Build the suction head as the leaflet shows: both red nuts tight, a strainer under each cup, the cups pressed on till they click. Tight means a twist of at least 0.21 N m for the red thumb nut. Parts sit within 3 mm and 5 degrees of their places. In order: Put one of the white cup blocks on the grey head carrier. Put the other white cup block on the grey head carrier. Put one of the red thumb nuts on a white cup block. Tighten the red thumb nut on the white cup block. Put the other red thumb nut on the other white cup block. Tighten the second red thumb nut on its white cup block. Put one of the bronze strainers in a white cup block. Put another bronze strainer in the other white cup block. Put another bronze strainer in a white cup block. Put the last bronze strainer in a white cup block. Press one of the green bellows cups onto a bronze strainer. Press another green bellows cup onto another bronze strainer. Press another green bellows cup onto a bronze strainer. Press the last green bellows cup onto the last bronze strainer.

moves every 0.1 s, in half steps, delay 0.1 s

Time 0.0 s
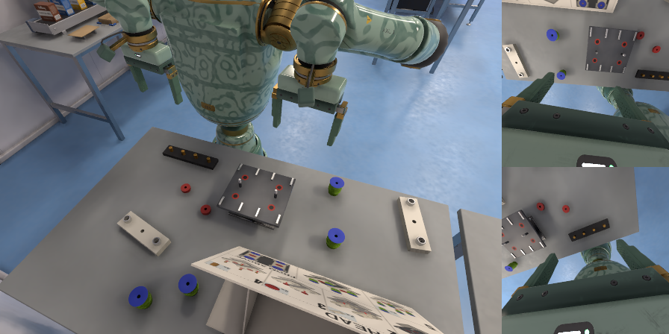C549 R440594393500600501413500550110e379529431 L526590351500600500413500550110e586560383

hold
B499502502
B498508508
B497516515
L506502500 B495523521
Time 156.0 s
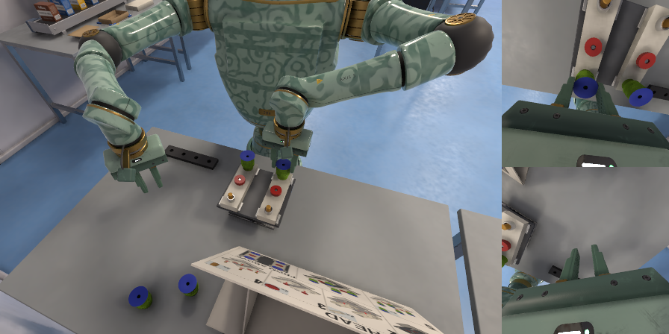C549 R439623341500600500411500455023e407569406 L520630361500600500407500535039e588551360

L499516502
L501520503
L501520503
L501520503
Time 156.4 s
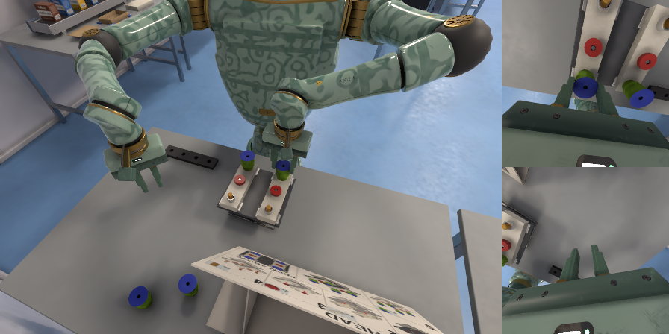C549 R439623341500600500411500455023e407569406 L519631361499600500407499535039e588552360

hold
hold
L501506503
L501494503
L501492503
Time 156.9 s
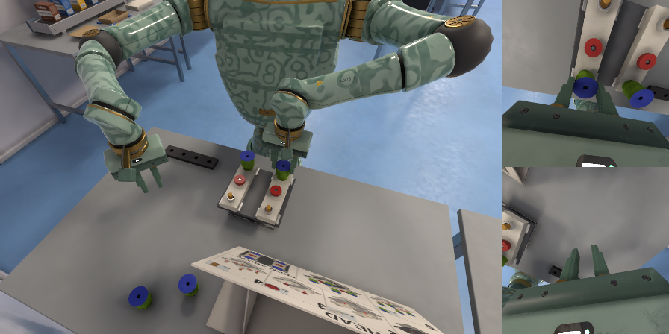C549 R439623341500600500411500455023e407570406 L519631361499600500406499535039e588551360

hold
hold
hold
L501498503500500500500
hold
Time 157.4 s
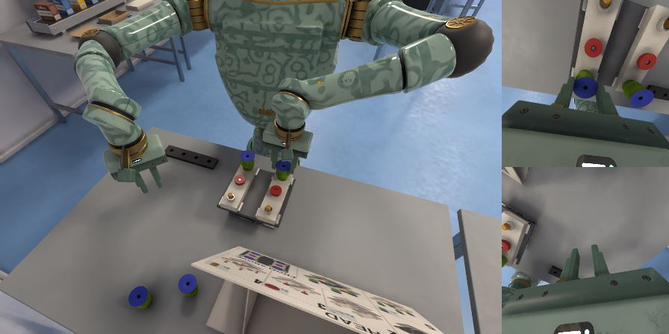C549 R439623340500600500411500455023e407569406 L519631361499600500406499535039e588552360

hold
hold
L501498503500500500500
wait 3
R501498503 L501498503500500500513
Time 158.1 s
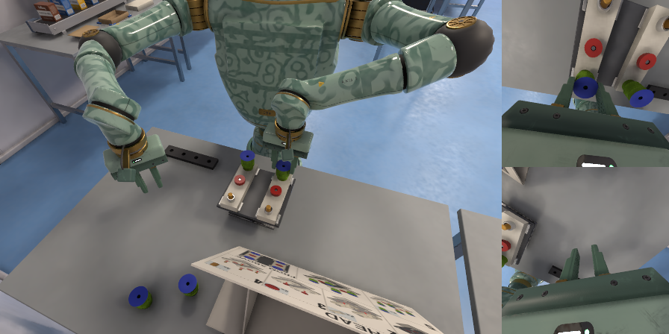C549 R439623340500600500411500455023e407569406 L520631361498600500406498535039e589552360

R503500511
R504500521 L500494500
R506500533 L500474500497500496500
R509500542 L499450502
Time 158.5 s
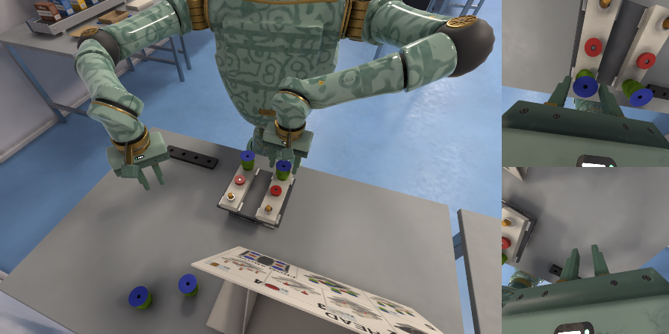C549 R439623344500600500411500455023e406569407 L520630361498600500406498535052e589551360

R508500534 L499442502
R506500522 L502448501
R503500511502500501500 L503452499
L500454500
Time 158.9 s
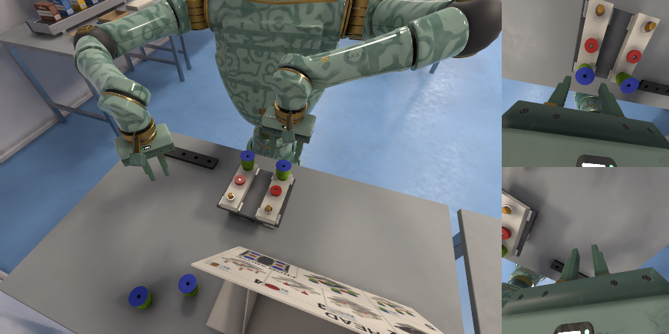C549 R441624350500600500410500455023e402569411 L520618361499600499407500536052e589544362

L499466502
L501478503
L502490501
hold
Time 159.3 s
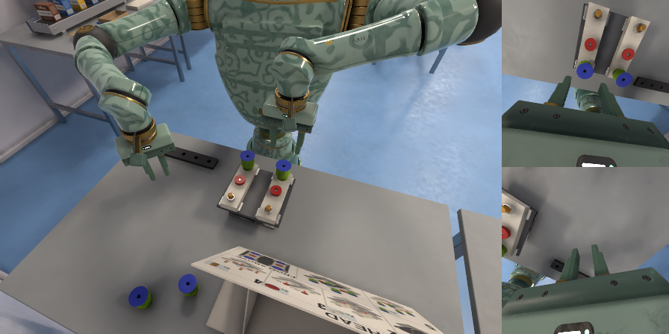C549 R441624350500600500410500455023e402569411 L519612361499600500407500536052e590539364

hold
hold
B501499504
B505496515
B510493530
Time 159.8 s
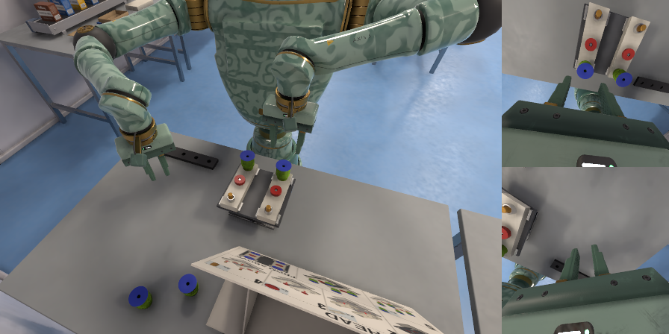C549 R441623350500600500411500455023e402569410 L520612361500600500406500535052e590539364

B515490544
L499500497 B519487554
B521486561
B521486563
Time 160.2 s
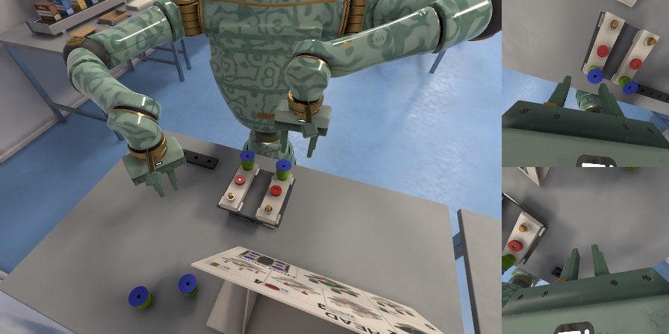C549 R451624335500600500417500444023e404569390 L527612357500600500403500523052e597539368

B521486561
B518488552
B514490542
B509493527
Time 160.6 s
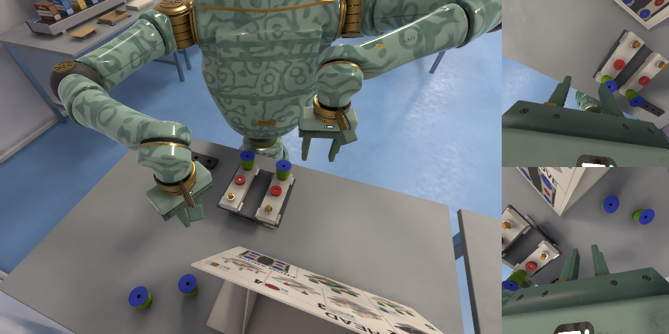C549 R468624317499600500428500430023e412569363 L539612352500600500400500505052e605539376

B504497512
hold
hold
E493498
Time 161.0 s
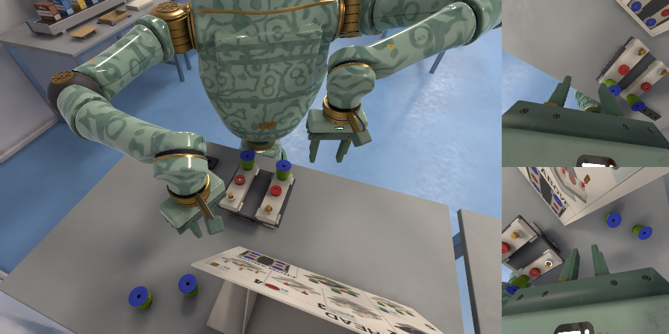C549 R473624313499600500432500427023e415569356 L542612351500600500400500500052e607539378

E473493
E444486
E411477
E383470
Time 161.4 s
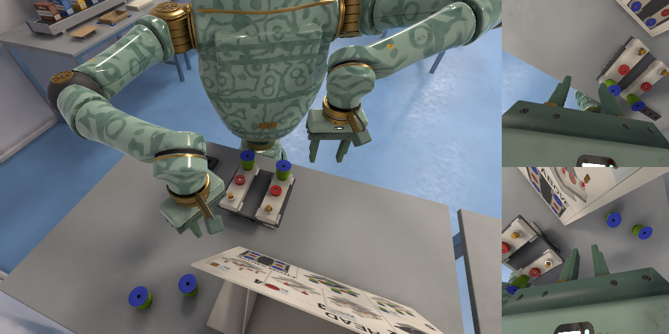C549 R473624313500600500432500427023e415569356 L542612351500600500400500500052e607539378

E362465
E351462
E352462
E364465
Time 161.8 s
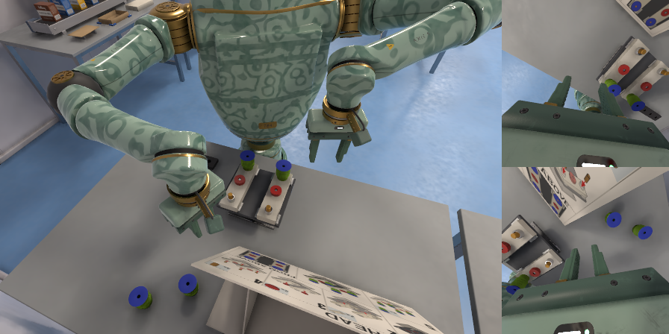C549 R473624313499600500432500427023e415569356 L542612351500600500400500501052e607539378

E385471
E415478
E450487
hold
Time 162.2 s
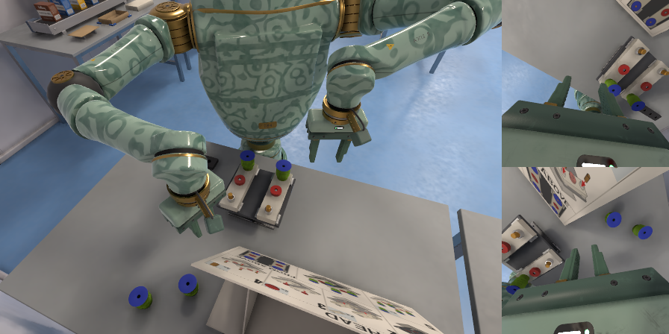C549 R473624313500600500432500427023e415569356 L542612351500600500400500501052e607539378

hold
hold
hold
hold
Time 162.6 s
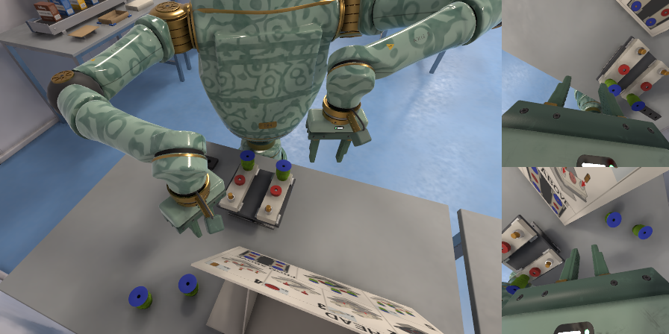C549 R473624313500600500432500427023e415569356 L542612351500600500400500500052e607539378

hold
R491504495500500500503 L508498503
R477510488500500500512 L519496505
R459520474 L537494506
R441530464500500500510 L553492508
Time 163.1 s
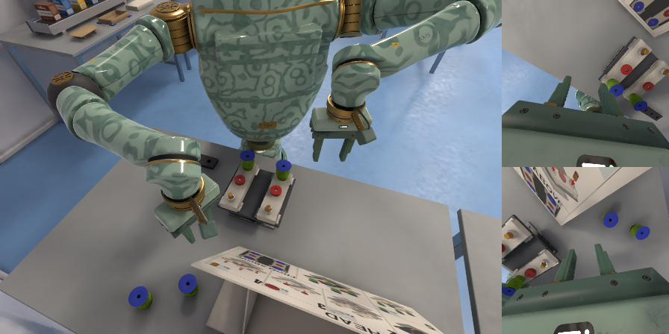C549 R469625311500600500432500427035e414570357 L545611352500600499400500501052e609539380

R427538455 L569492510
R420542451500500500506 L577490513
R417542448 L570490511
R417542448497500499500 L556492509
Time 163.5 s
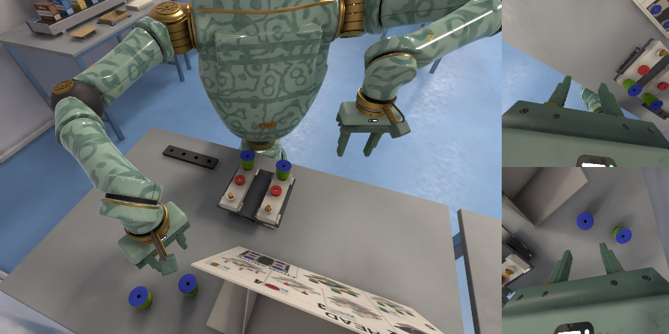C549 R453634301500600501432501427051e411575359 L560609354499600499400499501052e621540389

R420544450 L540494507501500497500
R429544456 L524496505
R449540467
R470532480
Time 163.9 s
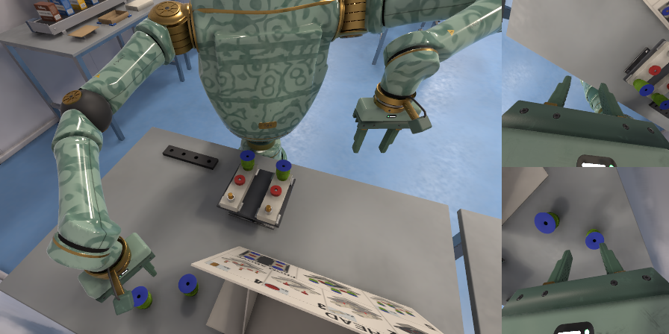C549 R437644291501600501432501427051e413580359 L568608355500600500400500501052e627541395

R486522488
R497512493
R503506497
R504504498
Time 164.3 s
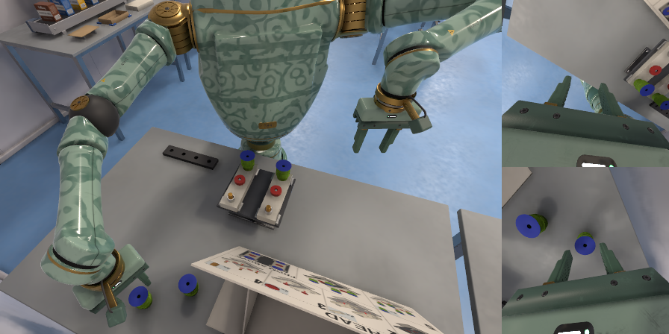C549 R434648288500600500432500427051e416583358 L568608355500600500400500501052e627541395

hold
hold
hold
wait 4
R501508502
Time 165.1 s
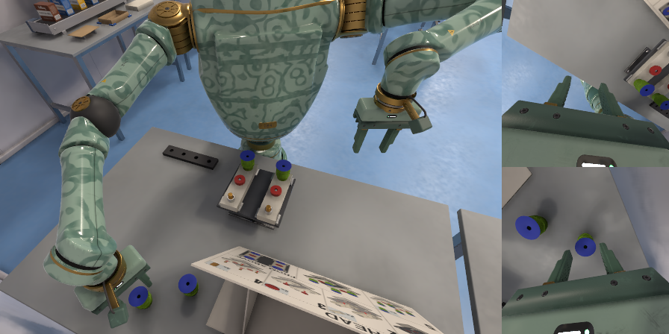C549 R434649288500600500432500427051e417583357 L568608355500600500400500501052e627541395

R501520502
R500528500
R500530500
R501522502
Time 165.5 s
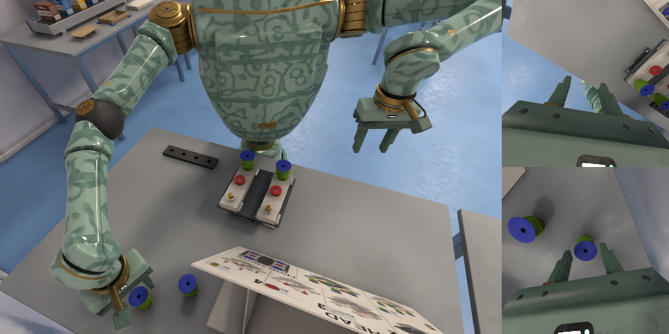C549 R434654288500600500432500427051e418585357 L568608355500600500400500501052e627541395

R501512502
R500506500
hold
hold
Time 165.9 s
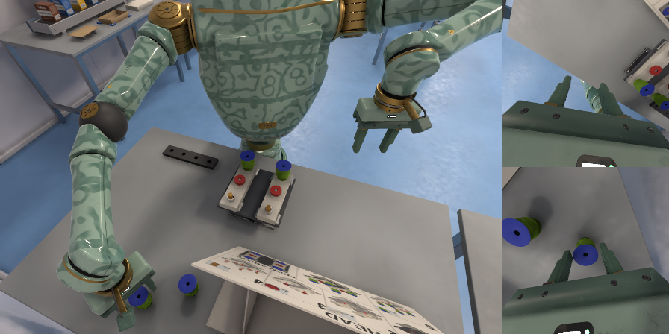C549 R434657288500600500432500427051e419587357 L568608355500600500400500501052e627541395

R499498503498500501477
hold
hold
hold
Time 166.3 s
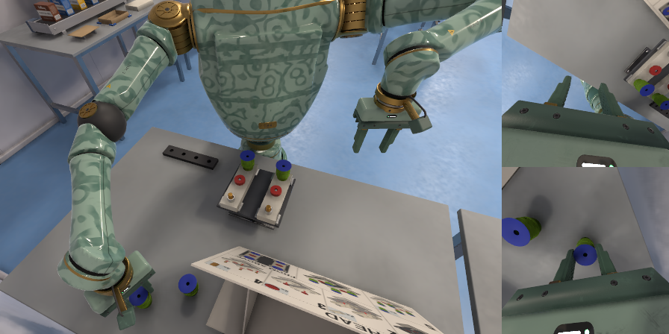C549 R434656288500600499432499427037e419587358 L568608355500600500400500501052e627541395

hold
hold
hold
R500482500
R503466503
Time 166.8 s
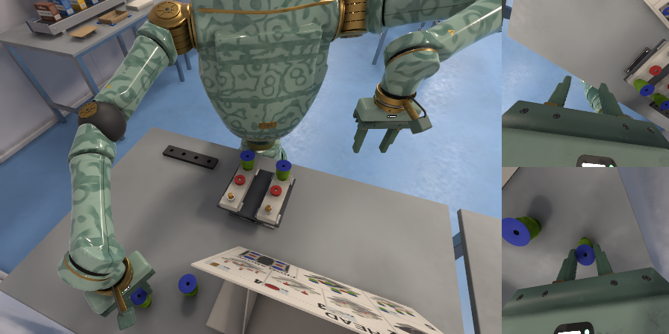C549 R434656288500600499432499427031e419587358 L568608355500600500400500501052e627541395

R512460512
R524462527
R545460544
R561458561
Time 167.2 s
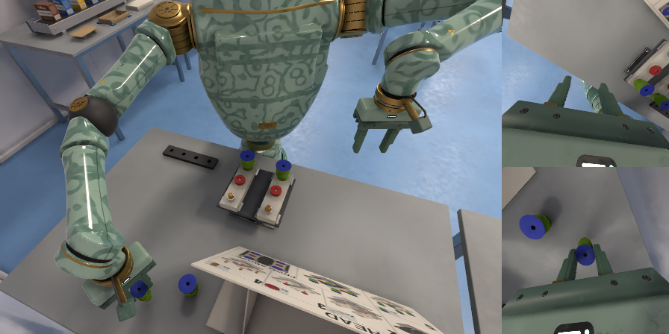C549 R436650290500600499432499427031e414583359 L568608355500600500400500501052e627541395

R569458570e470472511
R573460573e481472506
R573462573
R573460573
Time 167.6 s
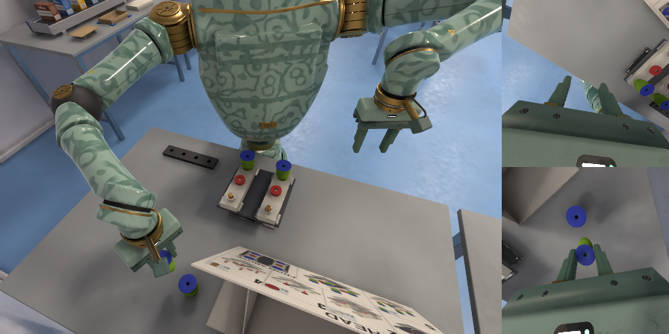C549 R452640305499600498432498427031e407578362 L568608355500600500400500501052e627541395

R572460571
R575460573
R575460573
R572462571
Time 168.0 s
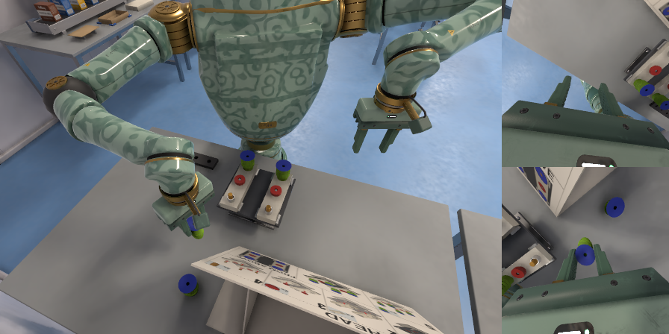C549 R468631321500600498432499427031e407573361 L568608355500600500400500501052e627541395

R571464570
R566468563
R549480549
R534494533
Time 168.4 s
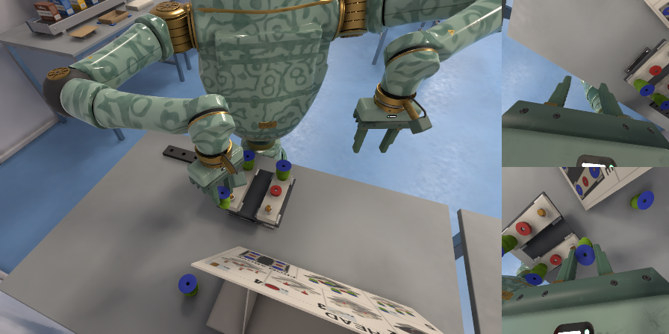C549 R483623335500600499432499427031e414567357 L568608355500600500400500501052e627541395

R519504518502500499500 L500498500
R505510507
R501512502
R500508500
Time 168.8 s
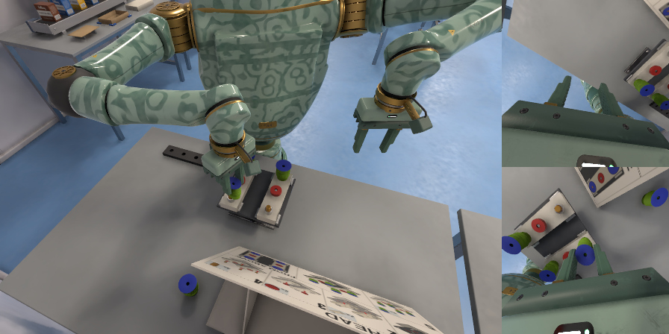C549 R487624340500600499432499427031e417567355 L568608355500600500400500501052e627541395

R500504500
hold
hold
R501500502
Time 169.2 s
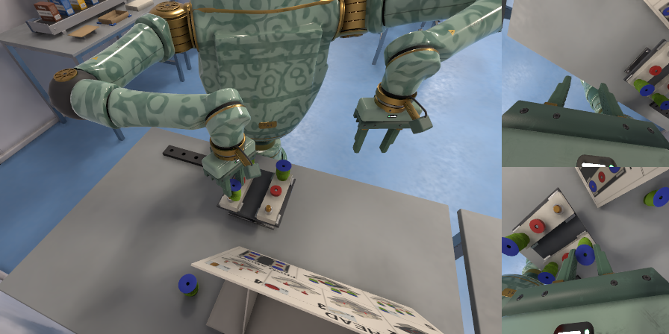C549 R487625340500600500432500427031e417568355 L568608355500600500400500501052e627541395

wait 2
R487502514
R476506525
R481514521
R493522509
